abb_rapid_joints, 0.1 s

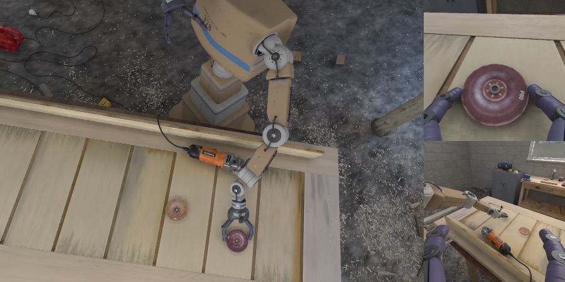R joints 85 29 -34 139 -66 -1 -144, 274 21 1307, 16 94 -29, 99 -17 -1, 126, tips 0 -74 146, 0 74 147. L joints 49 52 -85 44 -9 -35 -147, 488 716 830, 47 67 -57, 82 -57 0, 93, tips 0 56 146, 0 -54 146. Torso joints 554. Camera 747 646 2216, -30 -24 -93, -79 60 10
T_ROB_R: MoveAbsJ [85.3,28.8,-34.1,139.1,-65.9,-1.4,-143.9], vmax, fine, tool0;
T_ROB_R: g_MoveTo 126.1;
T_ROB_R: Set_thumb [0.0,-74.4,146.1];
T_ROB_R: Set_index [0.0,73.6,146.7];
T_ROB_L: MoveAbsJ [49.4,51.9,-85.0,44.1,-9.2,-35.2,-146.6], vmax, fine, tool0;
T_ROB_L: g_MoveTo 93.2;
T_ROB_L: Set_thumb [0.0,55.9,146.0];
T_ROB_L: Set_index [0.0,-53.8,146.2];
Set_torso [554.4];

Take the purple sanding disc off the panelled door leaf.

T_ROB_R: MoveAbsJ [85.1,28.8,-34.5,137.0,-66.3,0.3,-142.8], vmax, fine, tool0;
T_ROB_R: g_MoveTo 121.7;
T_ROB_R: Set_thumb [0.0,-69.4,146.1];
T_ROB_R: Set_index [0.0,68.6,146.8];
T_ROB_L: MoveAbsJ [49.4,52.2,-84.9,44.4,-9.3,-35.1,-146.5], vmax, fine, tool0;
T_ROB_L: g_MoveTo 78.4;
T_ROB_L: Set_thumb [0.0,50.4,146.4];
T_ROB_L: Set_index [0.0,-44.0,147.0];
